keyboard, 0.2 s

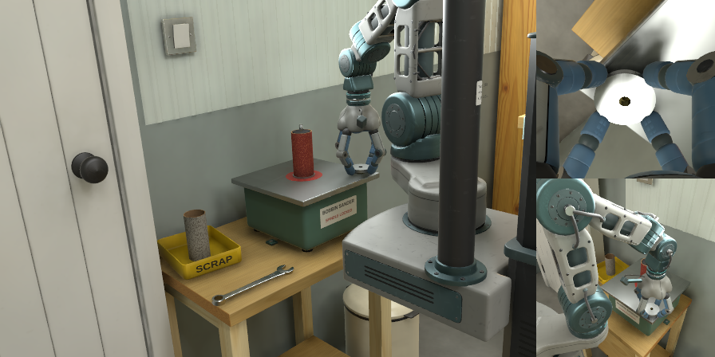R 206 396 1296, 0 100 0, -64 0 77, 51, tips 0 -35 157, 34 0 157, 0 35 157, -36 0 157. Camera 566, -2 30 95, 100 8 0

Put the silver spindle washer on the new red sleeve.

> r2 x15 thumb 0 1 0 index -2 0 -1 middle 0 -2 -1 ring 2 0 -1
